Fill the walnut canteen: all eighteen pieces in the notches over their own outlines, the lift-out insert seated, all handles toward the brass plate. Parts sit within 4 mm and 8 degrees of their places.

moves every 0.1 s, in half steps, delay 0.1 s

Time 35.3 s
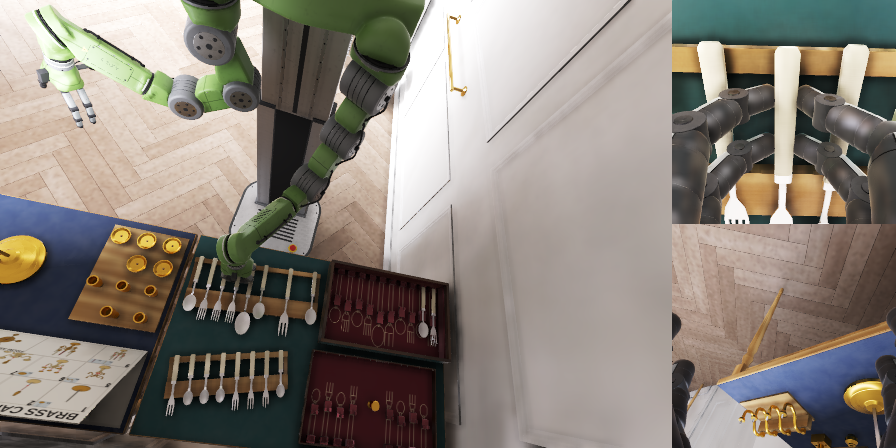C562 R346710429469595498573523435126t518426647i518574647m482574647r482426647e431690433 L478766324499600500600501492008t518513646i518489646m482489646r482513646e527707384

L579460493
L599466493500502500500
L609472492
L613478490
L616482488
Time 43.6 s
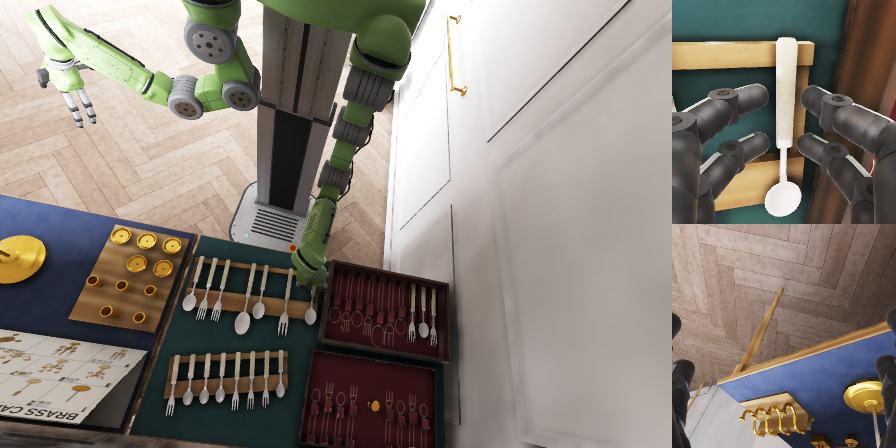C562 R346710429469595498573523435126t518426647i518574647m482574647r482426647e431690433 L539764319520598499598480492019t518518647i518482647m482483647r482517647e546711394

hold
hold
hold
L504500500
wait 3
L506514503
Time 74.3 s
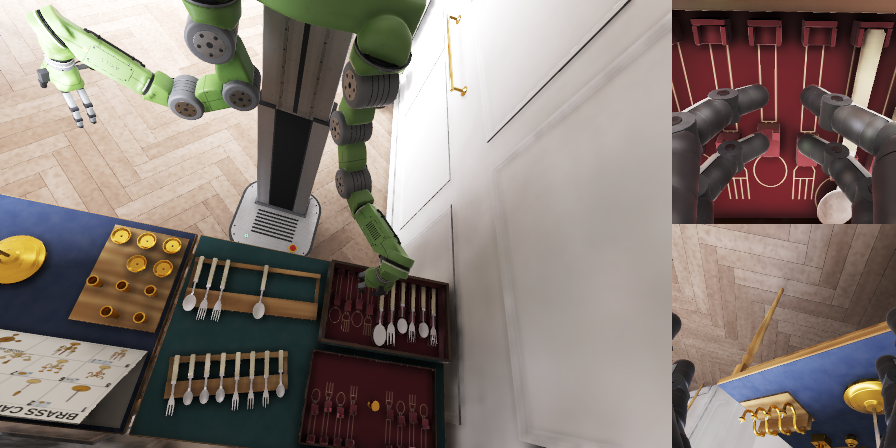C562 R346710429469595498573523435126t518426647i518574647m482574647r482426647e431690433 L581755317501600499599499485019t519518647i518482647m482482647r482518646e558707391

L387490510502498502500
L384494512
L384496512500498502500
L384500512
L386500512500498502500
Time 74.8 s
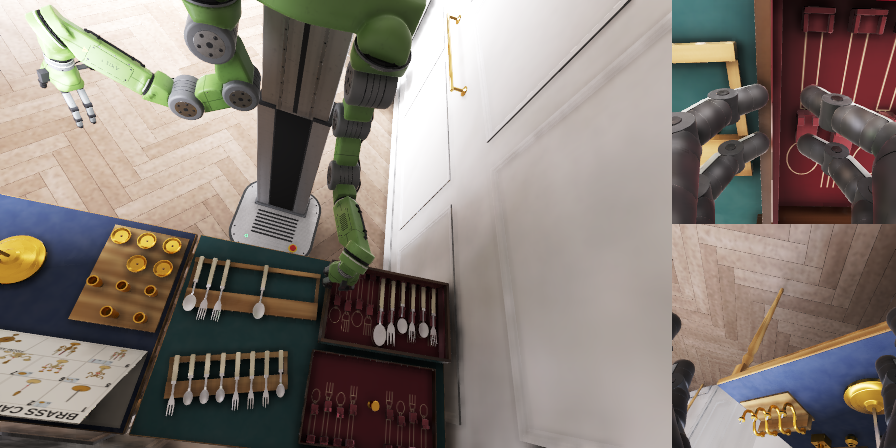C562 R346710429469595499573523435126t518426647i518574647m482574647r482426647e431690433 L551753319500600499599499487019t519518647i518482647m482482647r482518646e551708395

L387502510
L387506510500498502500
L385508510
L385508510500498502500
L387510510
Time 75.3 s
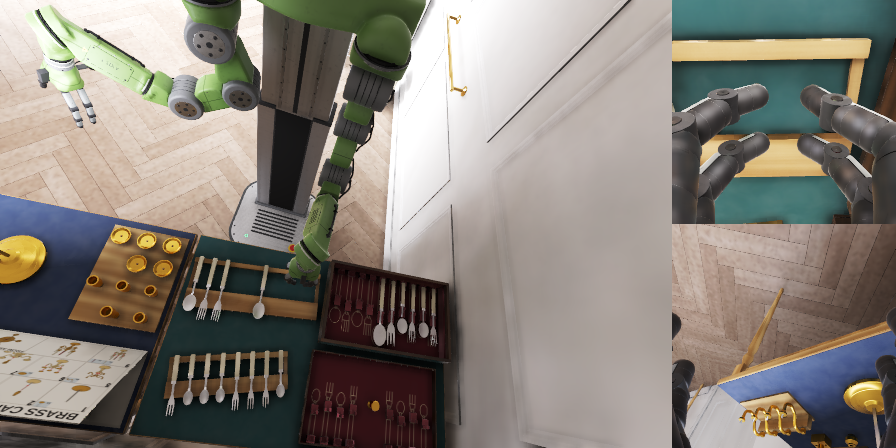C562 R346710429469595498573523435126t518426647i518574647m482574647r482426647e431690433 L521755321501600499599499489019t519518647i518482647m482482647r482518646e543708392

L386512512500498504500
L386514512500498504500
L387516510500498502500
L387516510500498502500
L389516510
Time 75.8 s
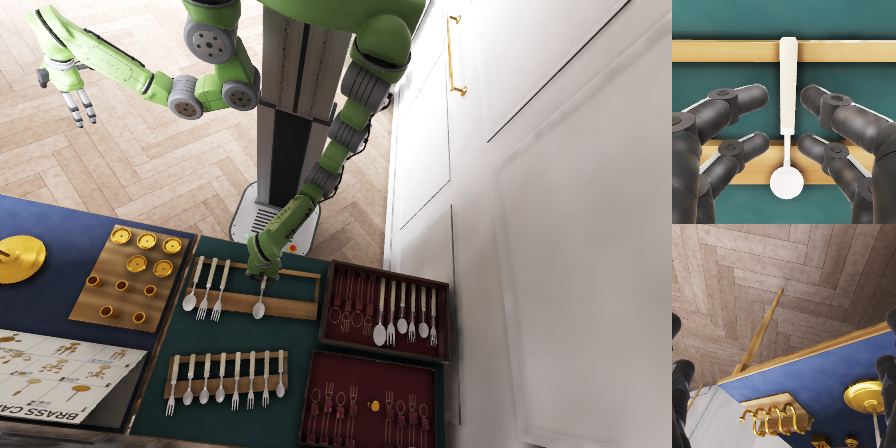C562 R346710429469595498573523435126t518426647i518574647m482574647r482426647e431690433 L491758323501600500600499490019t519518647i518482647m482482647r482518646e532706386

L397518509
L411518508
L431516506500498502500
L451514504
L476508504
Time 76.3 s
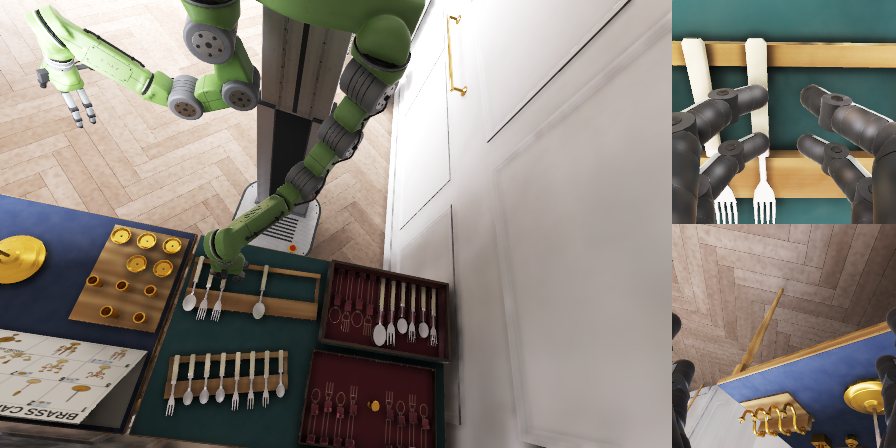C562 R345710429469595498573523435126t518426647i518574647m482574647r482426647e431690433 L468763324501600500600499491019t519518647i518482647m482482647r482518646e520702380

hold
hold
L502498500
L502500500
L502514500500498502500
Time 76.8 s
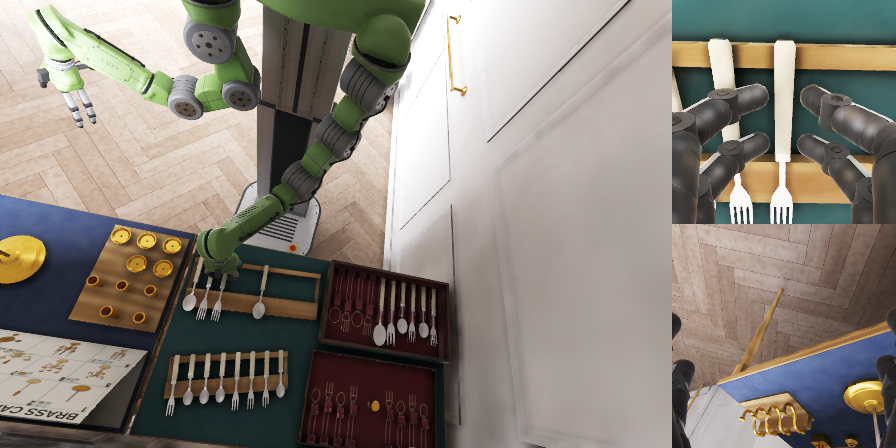C562 R346710429469595498573523435126t518426647i518574647m482574647r482426647e431690433 L466764324500600500600500492019t519518647i518482647m482482647r482518646e519702380

L502526500
L502528500
L502520500
hold
hold
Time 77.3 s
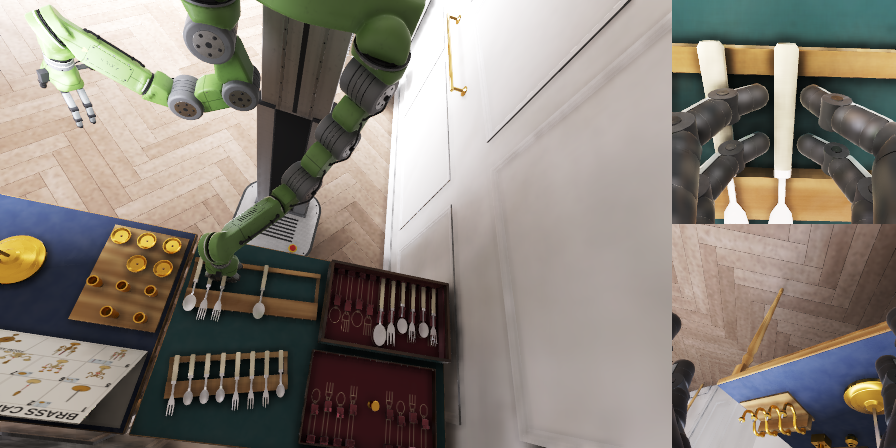C562 R346710429469595498573523435126t518426647i518574647m482574647r482426647e431690433 L465770324499600500600501493019t519518647i518482647m482482647r482518646e519702380

hold
L502500502
Lt500496500i500503500m500504500r500497500
Lt500494500i500505500m500506500r500495500
Lt500494500i500505500
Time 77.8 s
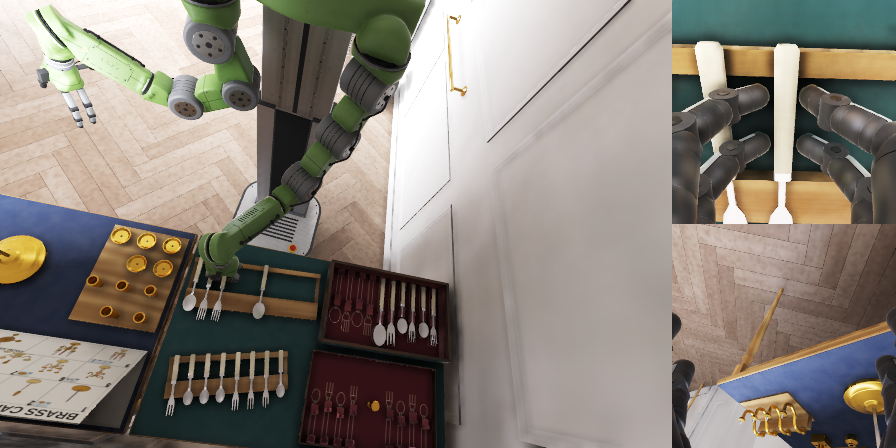C562 R346710429469595498573523435126t518426647i518574647m482574647r482426647e431690433 L465770324499600500600501493014t519514647i518484647m482485647r482516647e519702380

Lt500494499i500505500m500506499r500495500
Lt500499499i500501500m500501499r500495500
Lt500495498i500506498m500506498r500495498
Lt500491496i500512495m500513495r500490495
Lt500487495i500518492m500519492r500485493
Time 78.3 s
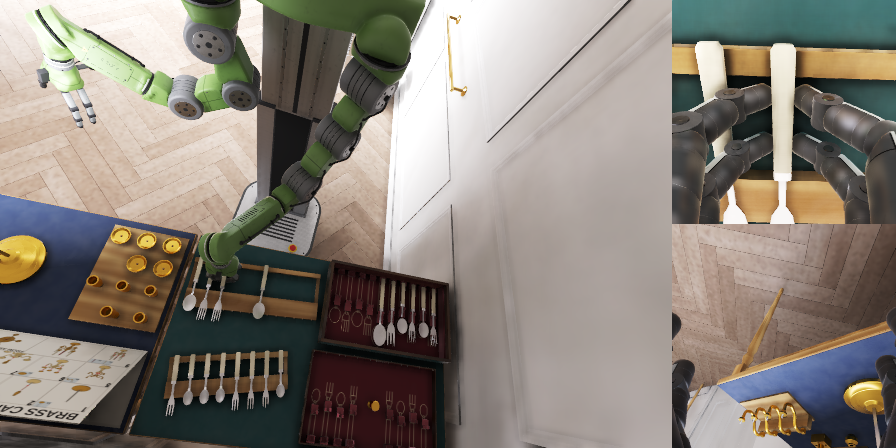C562 R346710429469595498573523435126t518426647i518574647m482574647r482426647e431690433 L465770324499600500600501493009t519512647i518486647m482487647r482512646e519702380

L502496500i500518492r500484493
L502486500t500488495
L506478501
L528476501
L555478497
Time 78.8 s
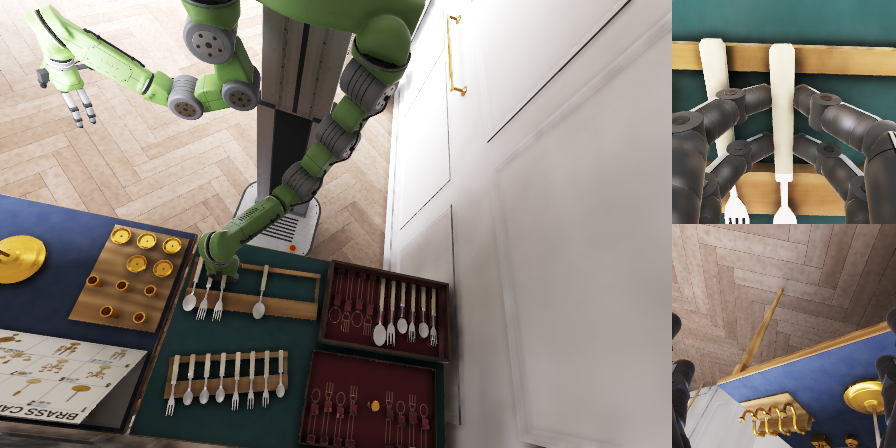C562 R345710429469595498573523435126t518426647i518574647m482574647r482426647e431690433 L467766324499600499600501492008t519511647i518487647m482488647r482512646e521703381

L583478496500502500500
L601474493
L611472492
L615472492
L617474493
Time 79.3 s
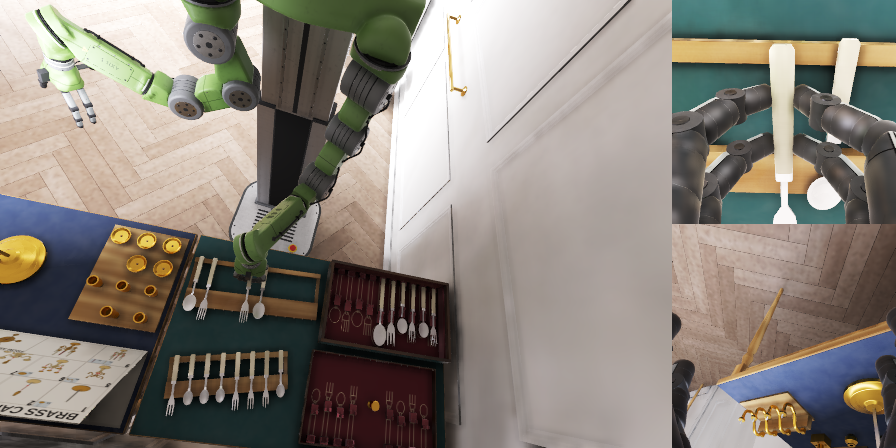C562 R346710429469595498573523435126t518426647i518574647m482574647r482426647e431690433 L493760323498600499600502492008t519511647i518487647m482488647r482512646e535708388

L617478493500502498500
L617480491
L619480491500502498500
L621482491
L621484493500502498500
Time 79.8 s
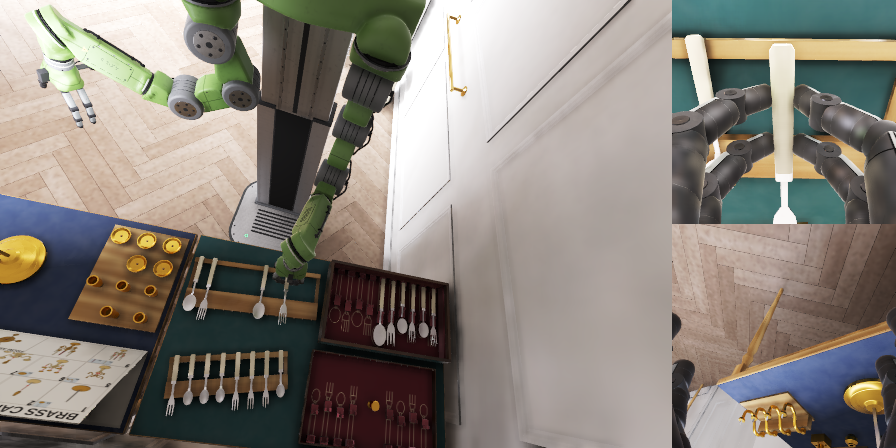C562 R346710429469595498573522435126t518426647i518574647m482574647r482426647e431690433 L523754321498600499599502490008t519511647i518487647m482488647r482512646e545709394

L619488493
L619492491502502498500
L621494491
L621498491500502498500
L621504491
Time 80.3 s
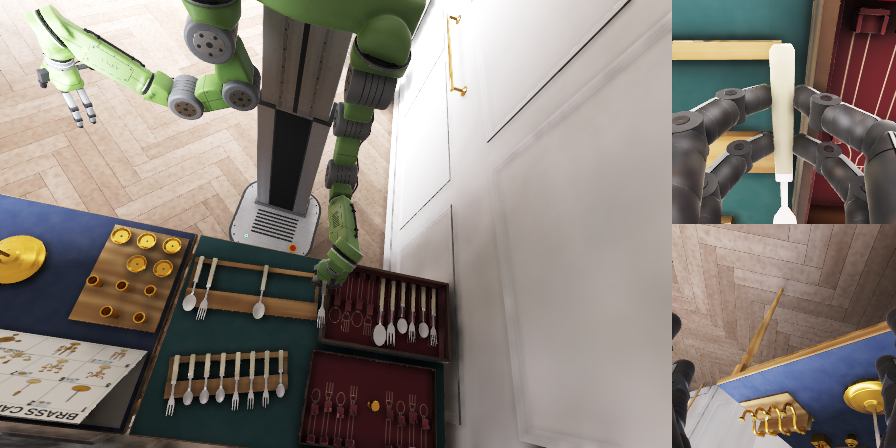C562 R346710429469595498573523435126t518426647i518574647m482574647r482426647e431690433 L553753319498600500599502489008t519511647i518487647m482488647r482512646e552708394

L621508491
L621516493500502498500
L617522493
L605530494
L591534494
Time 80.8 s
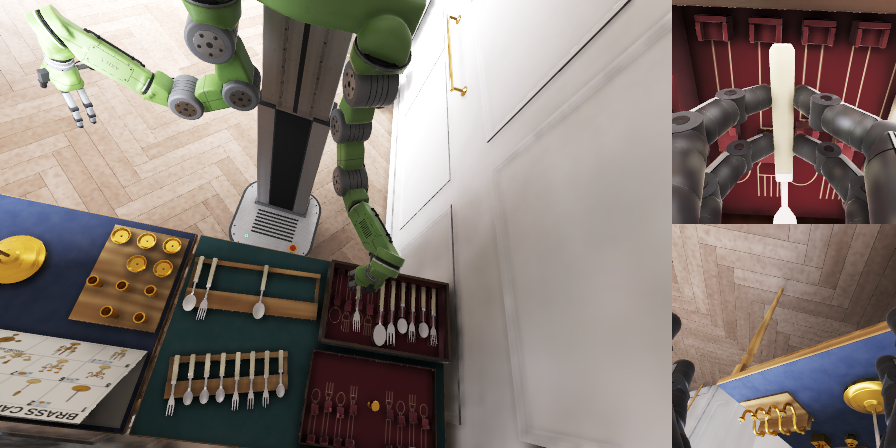C562 R346710429469595498573523435126t518426647i518574647m482574647r482426647e431690433 L583757317498600500599502487008t519511647i518487647m482488647r482512646e560707389

L569532496498502496500
L546528498
L524516498
L510504499
hold
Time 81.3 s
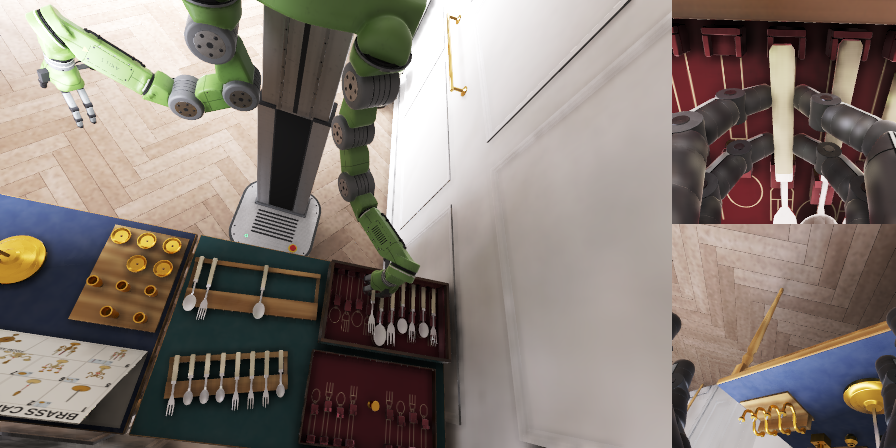C562 R346710429469595498573523435126t518426647i518574647m482574647r482426647e431690433 L594763316499600499599501486008t519511647i518487647m482488647r482512646e563707387

hold
L500506504500504500500
L500514504500508500500
L502520502
L502520502
L502512502500500500500
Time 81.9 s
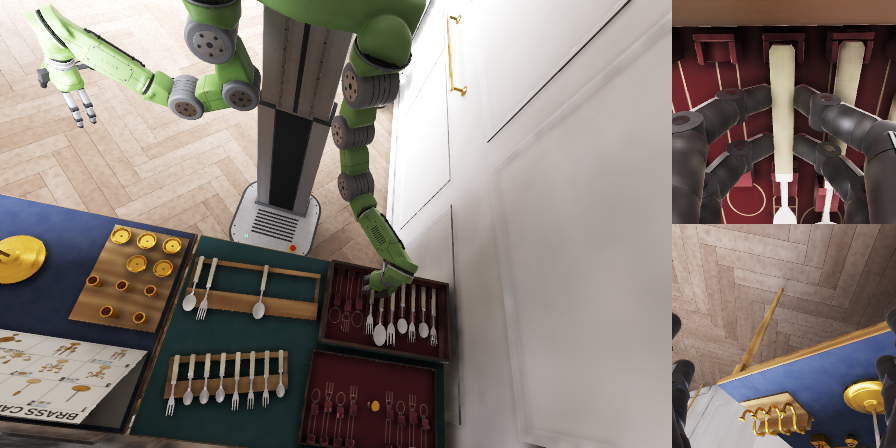C562 R346710429469595498573523435126t518426647i518574647m482574647r482426647e431690433 L594766317500600500599500483008t519511647i518487647m482488647r482512646e563708387

L500504502
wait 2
Lt500494498i500509497m500509497r500492497
Lt500501500i500501500m500501500r500499500
Li500499500m500499500r500501500
Lt500501500i500498500m500498500r500501500
Lt500502500i500498500m500498500r500502500
Lt500503500i500497500m500497500r500502500
Lt500505500i500496500m500496500r500505500
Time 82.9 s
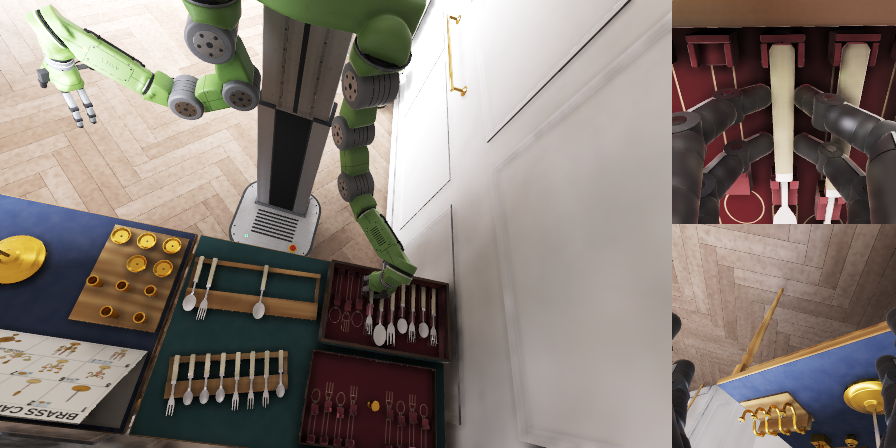C562 R346710429469595498573523435126t518426647i518574647m482574647r482426647e431690433 L593767317500600500599500483014t519514647i518484647m482486647r482515647e563708387

Li500498500r500506500
Lr500506500
Lt500500499m500499499r500505500
L502492502r500505500
L502480502i500501500r500505501
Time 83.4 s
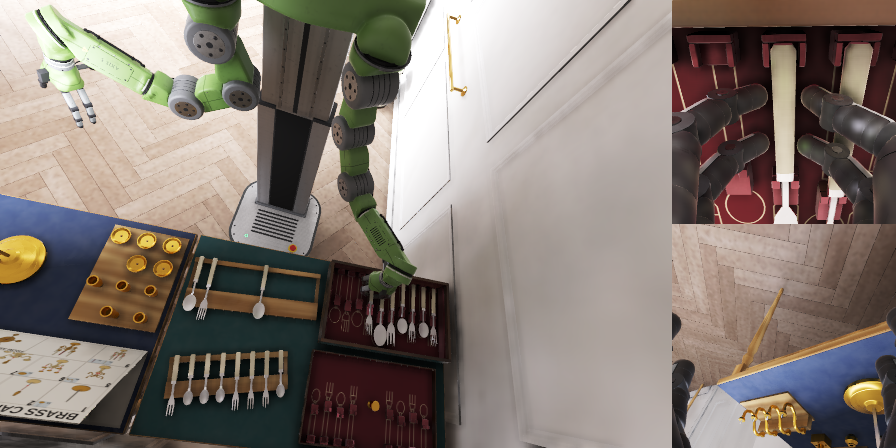C562 R346710429469595498573523435126t518426647i518574647m482574647r482426647e431690433 L593767317500600500599500483020t519518646i518481647m482482646r482519646e563708387

L492468501r500502501
L472464503r500497500
L445462505500498500500r500496500
L421462507
L405464507502498500500
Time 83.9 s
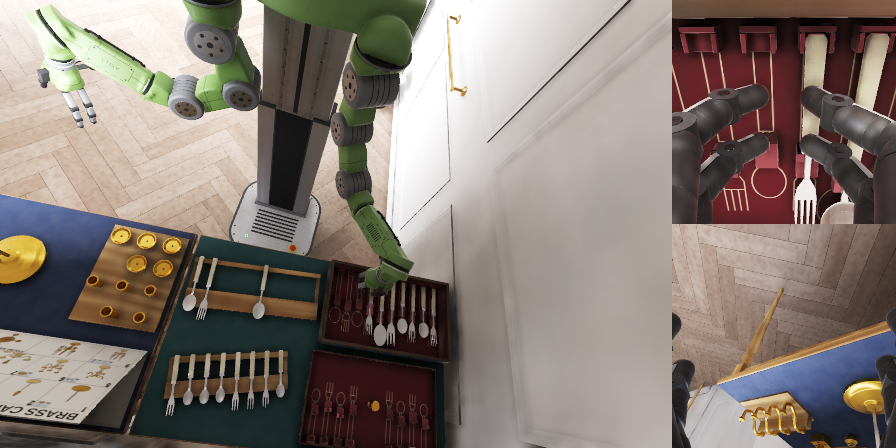C562 R346710429469595498573523435126t518426647i518574647m482574647r482426647e431690433 L583758317500600499599500484019t519518646i518482647m482482646r482519646e559707390

L397470509502498500500
L395478510500496502500
L393486510500496502500
L391492510
L391496508502498502500
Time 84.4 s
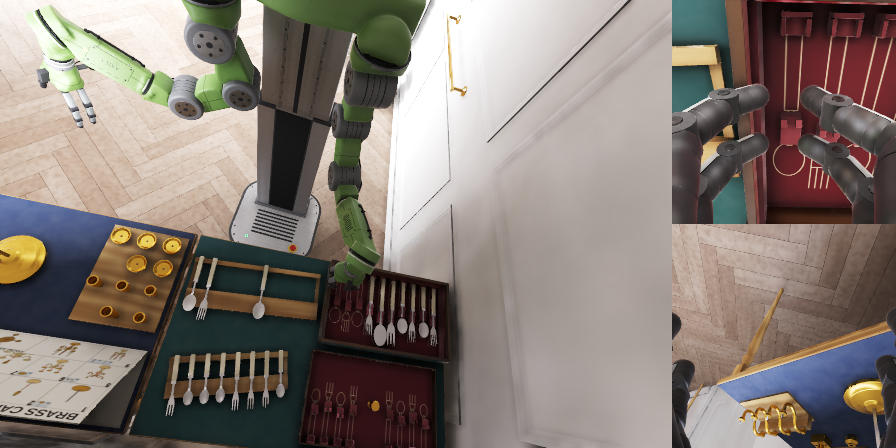C562 R346710429469595498573523435126t518426647i518574647m482574647r482426647e431690433 L555753319501600499599499486019t519518646i518482647m482482646r482518646e552708394

L391502510502496502500
L391506508500496502500
L391510510
L391512508500498502500
L393518510500496502500
